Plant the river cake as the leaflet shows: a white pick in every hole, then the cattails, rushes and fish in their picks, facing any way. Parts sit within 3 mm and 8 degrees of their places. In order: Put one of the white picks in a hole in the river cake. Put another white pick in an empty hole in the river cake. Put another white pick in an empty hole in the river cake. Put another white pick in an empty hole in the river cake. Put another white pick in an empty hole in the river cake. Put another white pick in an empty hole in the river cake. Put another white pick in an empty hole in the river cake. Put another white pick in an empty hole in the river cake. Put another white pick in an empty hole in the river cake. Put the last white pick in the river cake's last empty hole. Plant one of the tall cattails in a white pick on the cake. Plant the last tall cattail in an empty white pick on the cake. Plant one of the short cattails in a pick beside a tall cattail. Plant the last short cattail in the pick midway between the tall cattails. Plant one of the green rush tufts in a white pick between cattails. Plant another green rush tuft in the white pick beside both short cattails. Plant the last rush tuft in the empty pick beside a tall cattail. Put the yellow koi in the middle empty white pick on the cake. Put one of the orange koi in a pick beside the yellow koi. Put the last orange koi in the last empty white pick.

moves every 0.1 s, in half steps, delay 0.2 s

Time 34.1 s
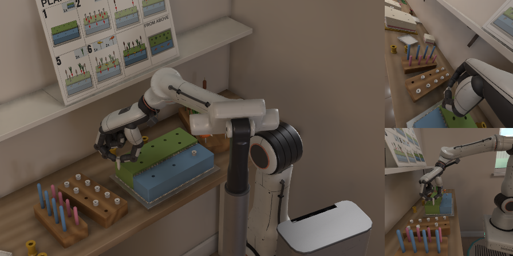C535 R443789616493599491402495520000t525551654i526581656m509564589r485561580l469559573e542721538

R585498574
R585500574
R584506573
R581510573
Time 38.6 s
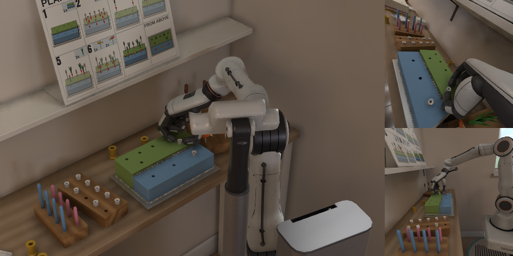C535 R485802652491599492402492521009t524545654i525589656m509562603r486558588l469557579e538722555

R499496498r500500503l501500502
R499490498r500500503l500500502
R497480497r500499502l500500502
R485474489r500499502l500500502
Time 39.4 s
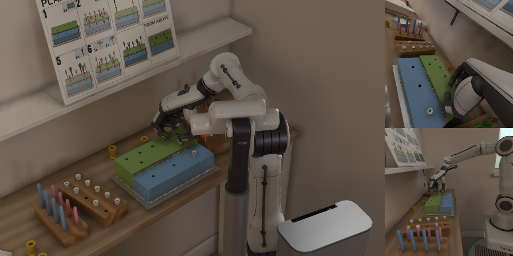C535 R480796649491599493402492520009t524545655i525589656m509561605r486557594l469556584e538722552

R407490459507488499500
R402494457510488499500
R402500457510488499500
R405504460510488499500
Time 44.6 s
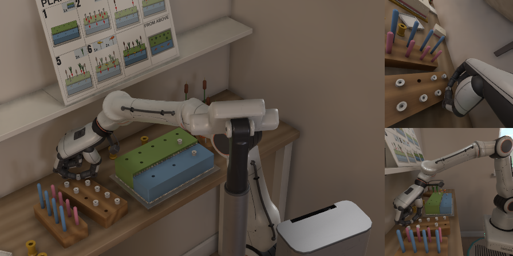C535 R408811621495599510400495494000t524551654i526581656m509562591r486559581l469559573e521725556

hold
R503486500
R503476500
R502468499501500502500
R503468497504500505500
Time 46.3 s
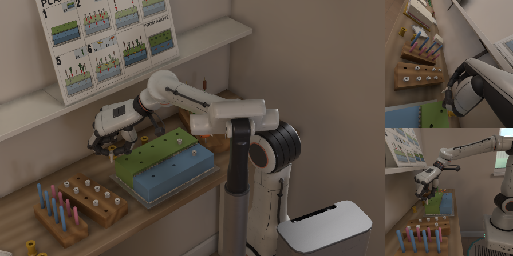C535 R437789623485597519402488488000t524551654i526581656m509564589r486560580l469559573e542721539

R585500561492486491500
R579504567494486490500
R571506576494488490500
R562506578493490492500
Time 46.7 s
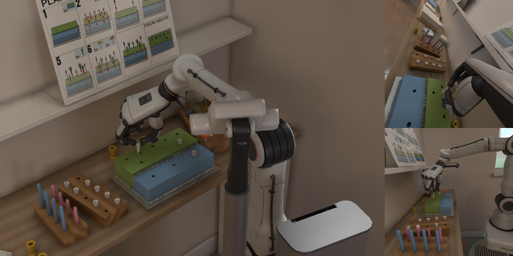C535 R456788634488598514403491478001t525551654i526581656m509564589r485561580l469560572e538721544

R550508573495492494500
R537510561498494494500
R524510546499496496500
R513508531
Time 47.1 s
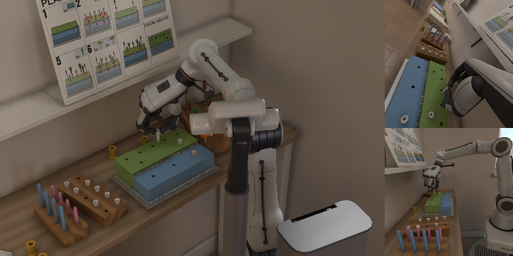C535 R469789650491599509405494470001t525551654i526581656m509564589r485561579l469560572e534723560

R507504515500500497500
hold
hold
hold
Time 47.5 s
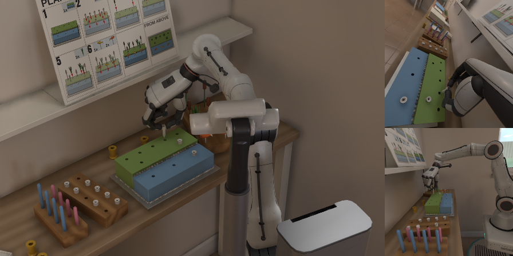C535 R473791657492599508405495468001t525551654i526581656m509564589r485561579l469560572e533726568

hold
R499498498
hold
hold
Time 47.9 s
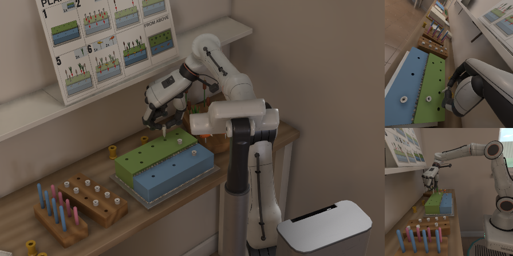C535 R473791657493599508405496468001t525551654i526581656m509564589r485561579l469560572e533726567

hold
R506506495500500503500
R510512494500500506500
R509520495
R505524496
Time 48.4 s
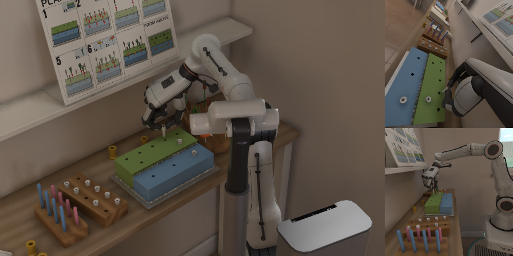C535 R472792657492599508405495468001t525551654i526581656m509564589r485561579l469560572e533726567

R502528499
R502528499
R502526499
R502522499
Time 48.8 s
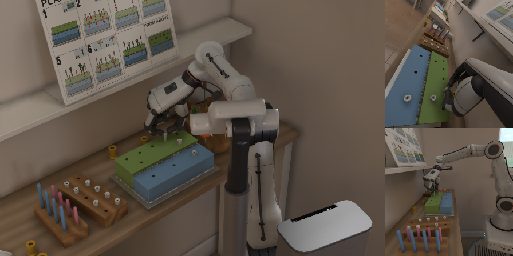C535 R473797656491599508405494468001t525551654i526581656m509564589r485561579l469560572e534725567

hold
R502502499
hold
hold
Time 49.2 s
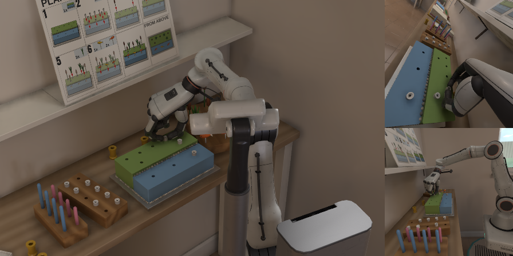C535 R473802657491599508405494468000t525551654i526581656m509564589r485561579l469560572e534726568

Rt500503499i500497499
Rt500501500i500499500
R502496499t500499500i500501500
Rt500498500i500502500
Rt501498499i500502499
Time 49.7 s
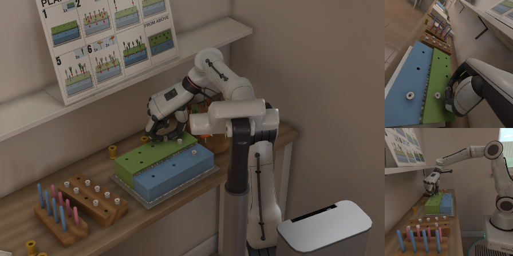C535 R473802657491599508405494468002t525550654i526582656m509564589r485561579l469560572e534726568

Rt501497499i500503499
Rt501497500i500503500
Rt500498500i500503500m500499505r500499502l501498503
Rt499499501i499502501m500499508r500499505l500498504
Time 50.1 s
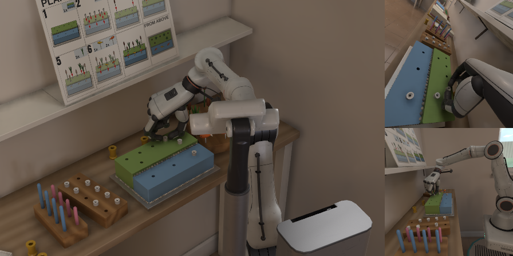C535 R473802657491599508405494468006t526547654i526585656m509564589r485561579l469560572e534726567

Rm500500508r500498505l501497508
Rm500500508r500498509l501499504
R500498497m500500503
R500496497m500500503r500501505l501500502
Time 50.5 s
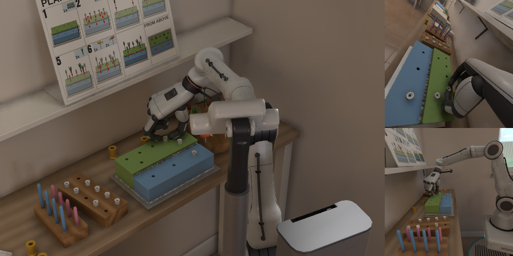C535 R473802657491599508405494468009t525545655i525588657m509563598r485559585l469557578e534726568

Rm500500503r500500503l500500502
R502490499r500500503l500500502
R499480496m500500503l500500502
R488474486m500500502r500499501l501500502
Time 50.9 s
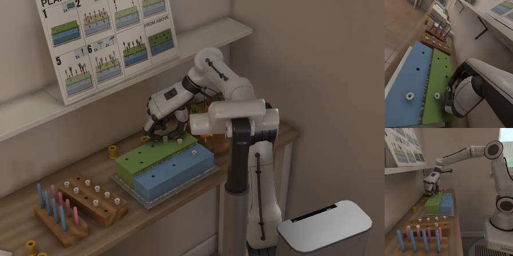C535 R473801656491599508405494468009t525545655i525588657m509562602r486558592l469557581e534726567

R471476470m500500502
R455480451497498500500l501499501
R442480436l500499501
R433484428497496500500
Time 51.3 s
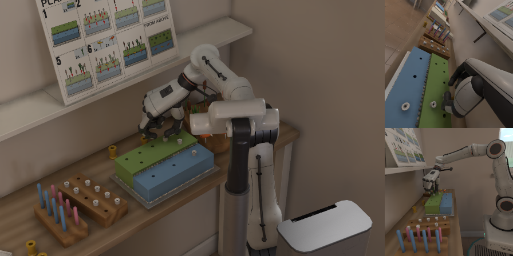C535 R469796652491599508405494468009t525545655i525588657m509562605r486557594l469557583e533725565

R430488425496492498500l501499501
R429494427495492497500
R427498425495492497500l501500501
R429504430495492497500
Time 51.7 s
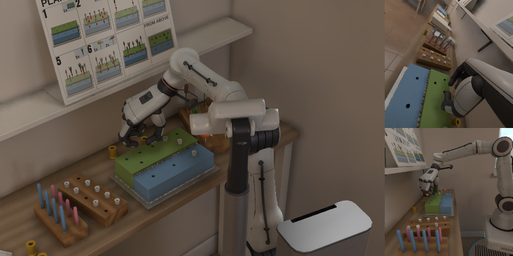C535 R454794637492600505407495465009t525545655i525588657m509562605r486557594l470555584e533723557

R427512431493492498500
R428522435494492500500
R431530438494492500500
R436536444
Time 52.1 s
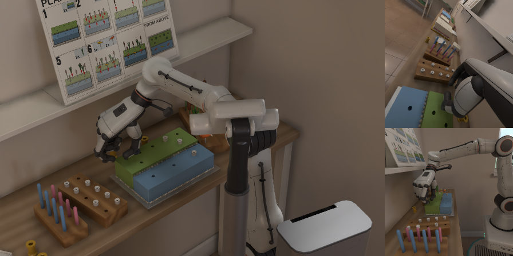C535 R438796621496600501409497459008t525545655i525588657m509562605r486557594l470556585e530723555

R449538459496498501500
R465534472
R477526483500500503500
R487516491
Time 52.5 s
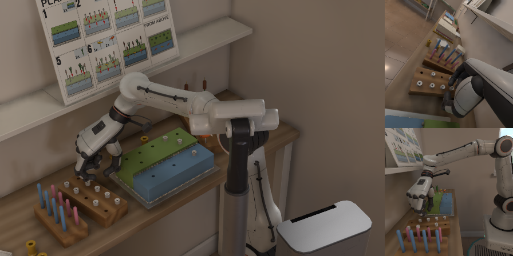C535 R426804610498600498410497457008t525545655i525588657m509562605r486557594l470556585e525724556

R497506497
hold
hold
hold
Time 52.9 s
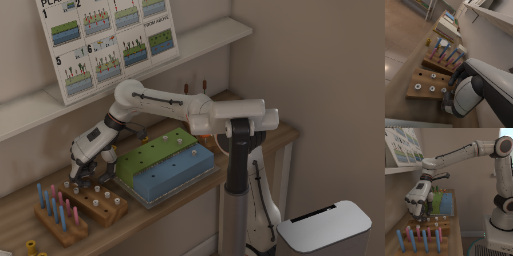C535 R423807608497600498410497456008t525545655i525588657m509562605r486557594l470556585e524724557

R502498499
R503500497
R508510493
R509520489
R508520491
R505514496
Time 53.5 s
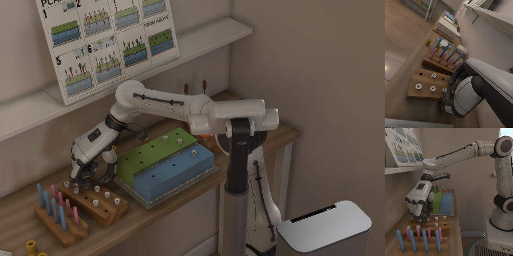C535 R423808608497600498410496457008t525545655i525588657m509562605r486557594l470556585e524724556

hold
hold
Rt500499500
hold
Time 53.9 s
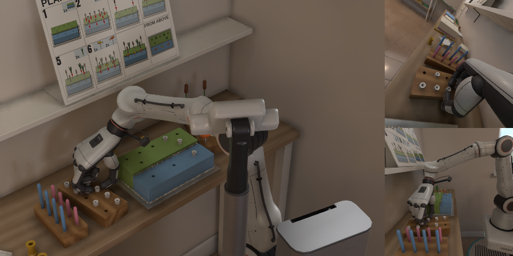C535 R424811607497600498410496457009t525545654i525588657m509562605r486557594l470556585e525724556

Rt499499500i500501500
hold
R503500500
hold
R501500502
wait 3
Rt500505500i500495500
hold
hold
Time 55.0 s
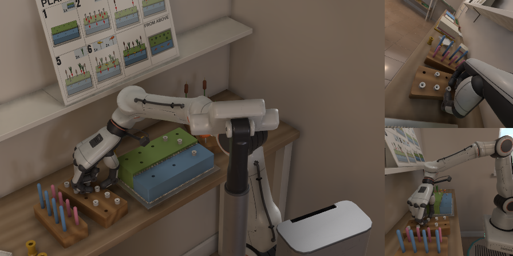C535 R424811607497600498410496457009t524545654i525589656m509562605r486557594l470556585e524724556

Rt500503500i500495500
hold
R503502500t500497500i500496500
Rt500500499i500499499l500500499
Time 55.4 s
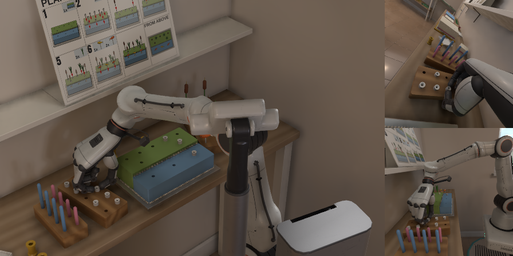C535 R424811607497600498410496457001t524550654i525583656m509562605r486557594l470556585e524724556

R504502499t501503498i501497498m500500496r500501496l500500497
Rt501507497i501495497r500500496l501500496
Rm500500495r500500496l501501496
Rt501506498i501494498m500500495r500500496l501501496
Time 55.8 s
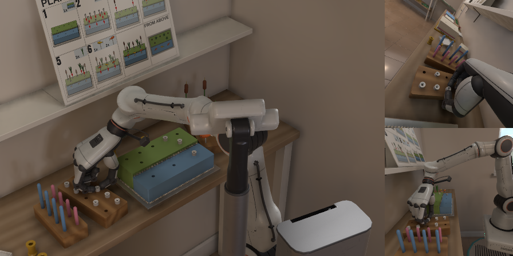C535 R424811607497600498410496457001t524550653i526582655m509562603r486557591l470556583e524724556

R502492499r500501496
R502480499m500500496r500501496l501501497
R502462499t501507498m500500496r500501496l500501497
R503446500
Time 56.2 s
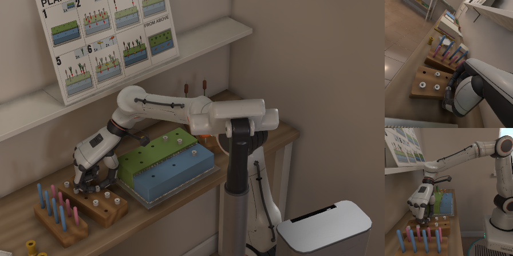C535 R424811607497600498410496457000t524551653i526581656m509562597r486557586l470557578e525724556

R512440505i501494498m500500496r500501496l500501497
R533448511m500500496l500501497
R555456518
R573454527i501493497m500501497r499502498l500501498
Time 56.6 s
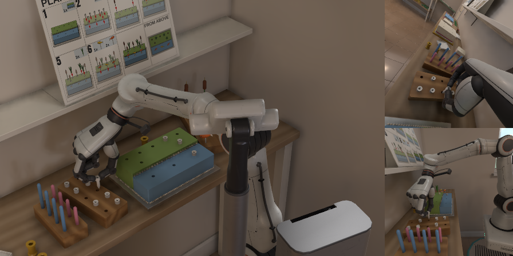C535 R426800608496600499410496456000t524551654i526581656m509563592r486558582l469558574e526723554

R586456532
R594462535
R598474537
R601486537
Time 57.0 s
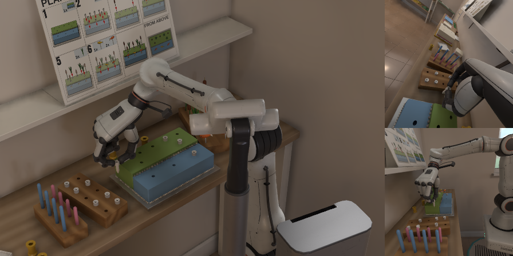C535 R442790614496600499410495457000t524551654i526581656m509564589r486560580l469559572e532722551

R601500537
R599510538
R591518535
R575524528
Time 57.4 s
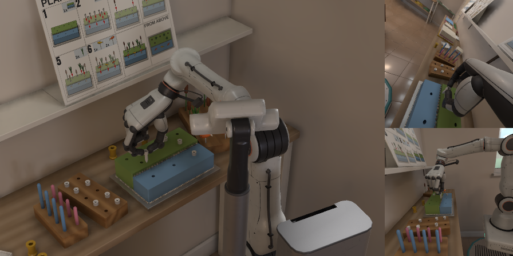C535 R463788622495600499410495457000t524551654i526581656m509564589r486560580l469559572e536722548

R558524521
R540520513
R524514506
R511506504
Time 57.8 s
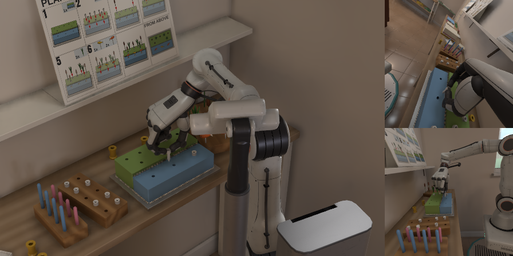C535 R478793628496600498410495457000t524551654i526581656m509564589r486560580l469559572e537722549

hold
hold
hold
hold
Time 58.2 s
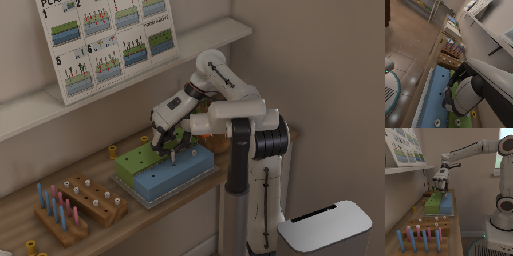C535 R480794629497600498410496457000t524551654i526581656m509564589r486560580l469559572e538722550

hold
R499498498
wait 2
R502500499
hold
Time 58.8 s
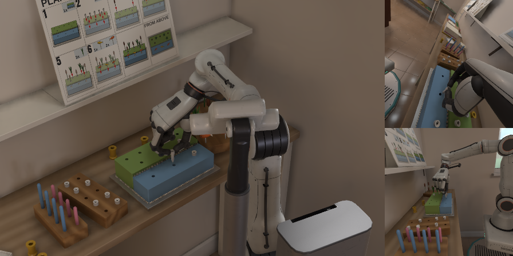C535 R479794628497600498410497457000t524551654i526581656m509564589r486560580l469559572e537722550

R502500499498500501500
R507506499495500504500
R511514501492500507500
R508522501
R504526499
R502526499
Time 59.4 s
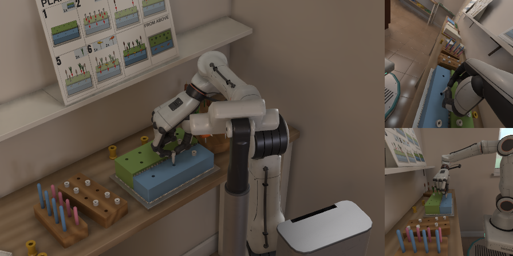C535 R480796628494600495410493457000t524551654i526581656m509564589r486560580l469559572e537722551

R502528499
R502526499
R502522499
R502512499
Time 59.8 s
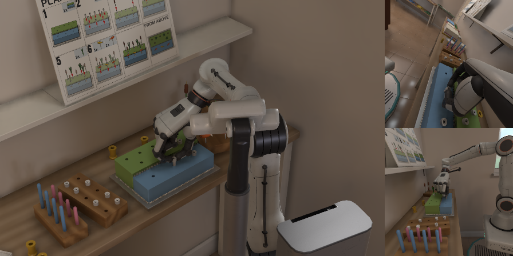C535 R481802628494600494410492457000t524551654i526581656m509564589r486560580l469559572e537722553

hold
hold
Rt501504498i501495497r500501499
Rt500501499i500498499r500501500
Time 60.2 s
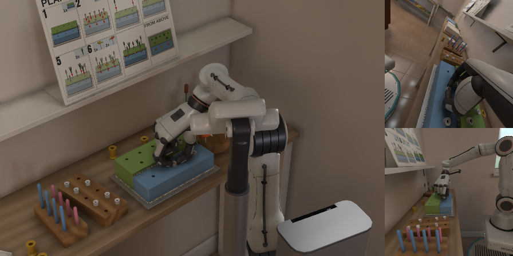C535 R481805628494600495410492457000t524551654i526581656m509564589r486560580l469559572e537722553

Rt500499500i500501500r500499500
Rt500499500r500499500
Rt500498500i500502500
Rt500498500i500502500
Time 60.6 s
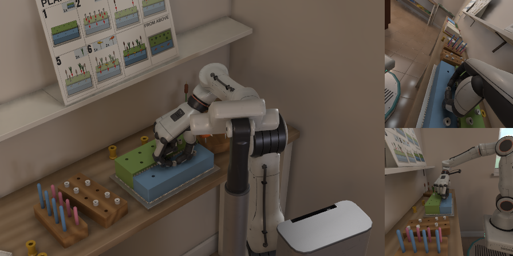C535 R481805628494600495410492457002t524550654i526582657m509564589r486560580l469559572e537722553

Rt500495500i499506500m500499503r500500502l500499502
Rt500496500i499505500m500499508r500499505l501496504
Rt500498501m500498512l500499506
Rm499499510r500498509l502497506
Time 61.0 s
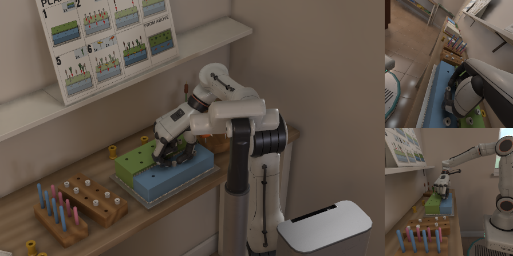C535 R481805628494600495410492457007t524546654i525587657m509563590r486559581l468559573e537722553

Rm499500508l501499507
R500498500m500500503r500499506l501499506
Rm500501503r500500503
R500498497r500500503
